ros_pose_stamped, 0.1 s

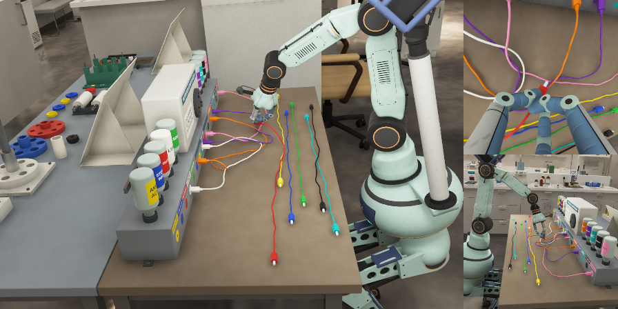R 379 -222 80, 23 -38 -90, -69 -71 12, 5, tips 0 -7 144, -10 -6 127, -5 12 148. Base. Camera 560 1313 767, -4 -88 -47, -99 9 -9
pose: {position: {x: 0.3792, y: -0.2225, z: 0.0799}, orientation: {x: 0.908, y: -0.353, z: 0.180, w: 0.139}}
gripper: {position: 0.0053}
thumb: {thumb_x: 0.0000, thumb_y: -0.0070, thumb_z: 0.1444}
index: {index_x: -0.0104, index_y: -0.0057, index_z: 0.1267}
middle: {middle_x: -0.0052, middle_y: 0.0121, middle_z: 0.1485}
base: {forward: 0.0000, left: 0.0000, turn_left: 0.000}

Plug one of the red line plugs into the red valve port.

pose: {position: {x: 0.4016, y: -0.2129, z: 0.0808}, orientation: {x: 0.933, y: -0.284, z: 0.191, w: 0.109}}
gripper: {position: 0.0000}
thumb: {thumb_x: 0.0000, thumb_y: 0.0055, thumb_z: 0.1365}
index: {index_x: -0.0098, index_y: -0.0057, index_z: 0.1273}
middle: {middle_x: 0.0040, middle_y: -0.0036, middle_z: 0.1417}
